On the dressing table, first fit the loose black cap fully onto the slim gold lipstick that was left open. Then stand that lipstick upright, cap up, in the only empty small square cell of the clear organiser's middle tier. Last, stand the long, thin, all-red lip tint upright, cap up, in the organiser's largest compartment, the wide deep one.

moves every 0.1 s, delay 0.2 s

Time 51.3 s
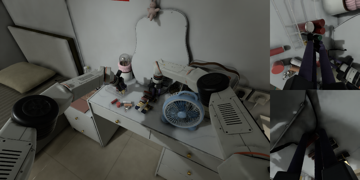C541 R540670431501600502589500455036e574579341 L478650434531578555541437566019e428576307

hold
hold
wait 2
R500501498500500499480 L499500497500500500513
hold
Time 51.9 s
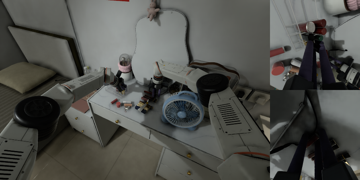C541 R540670432500600502589501455036e574579341 L478650434531578555541437566019e429577307

hold
hold
R501501499
hold
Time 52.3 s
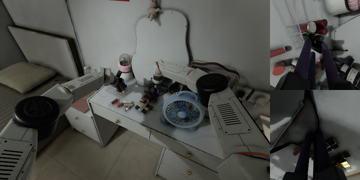C541 R540670432500600502589500455019e574579341 L478650434531578555541437566032e429577307

hold
R501500499500500499507 L499498498
R501494499 L498495496
R500487498 L497490493
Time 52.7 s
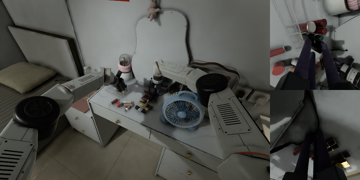C541 R540670432500600502589500455019e574579341 L478650434531578555541437566032e429577307

R495473498501499499500 L492482488e486480496
R489464497503497497500 L487476482
R478461497505493492500 L479476476500499500500
R469462497506489489500 L472480473
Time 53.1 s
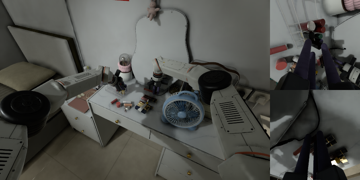C541 R537660431503600504590499457019e575573341 L475644429530577555541437566032e421567305

R462461497507487486500 L463482469
R459460498508486485500 L456484465499499500500
R458461498509485484500 L454483462499498500500e458475472
R459465498509484484500 L453482461e460477469
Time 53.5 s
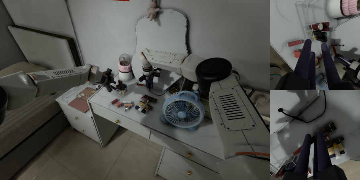C541 R522644431520596517595484474019e565561341 L459636417529577556540437567032e402553296

R460470499510484483500 L453482462499499500500
R461475499510483483500 L453483462499498500500
R462480499510483483500 L453484462
R463482500511483482500 L453483462500499500500
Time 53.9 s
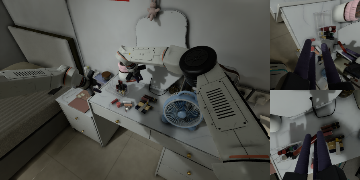C541 R506631431536587535593465492019e553553340 L441629402528577557538437568032e389544284

R463483500511482482500 L453484463500499500500e468496458
R463483500510482482500 L453484463499499500500
R463484500510482483500 L455484464499498500500
R463485501511482483500 L458484465
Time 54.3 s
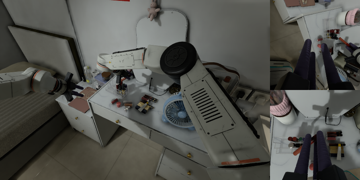C541 R490623432545568558580441508019e537549336 L421622386527577558536436568032e373539264

R466487504511482482500 L467488473499499501500
R469490507511482482500 L478492483
R474495512511482483500 L490496491
R478500516510482483500 L498498497
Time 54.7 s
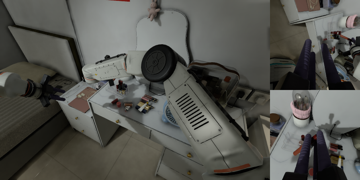C540 R473617434541545579557419516019e523548332 L404616373526577558535436569032e362541246

R480503518510482483500
R481504519511482483500
R482505520511482483500
R481505520511482483500
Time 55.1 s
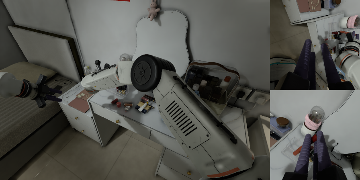C541 R462618442525519595525404513019e513555329 L403616372526578558535437569032e361541243

R485508519509483484500 L501499499
R490512516507486487500
R497517513505491492500
R503520510503496497500
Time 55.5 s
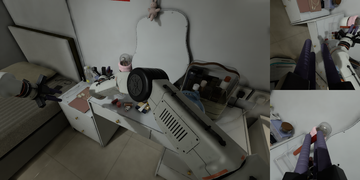C541 R454622451503502600499400502019e511565330 L402616372526578558535437569032e361541243

R505518507501498499500
R505512504
R504505501
R503501499
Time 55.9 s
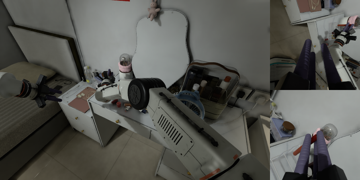C541 R454630454499500600495400500019e511573331 L402616372526578558535437569032e361541242

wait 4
R502498499
R503498500 L503498500
hold
L502499499
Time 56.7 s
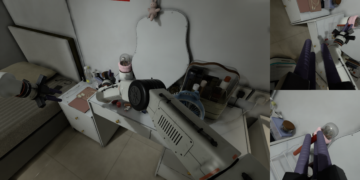C541 R455631455499500600495400500019e512574331 L402616372526578558535437569032e361541243

hold
hold
R499501498
R498505498
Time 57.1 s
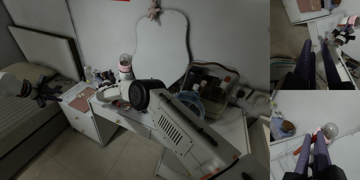C541 R455631455499500600495400500019e512574331 L403616372526578558535437569032e361541243

R496510499501501499500
R495515499
R498517498500500499500
R501517499
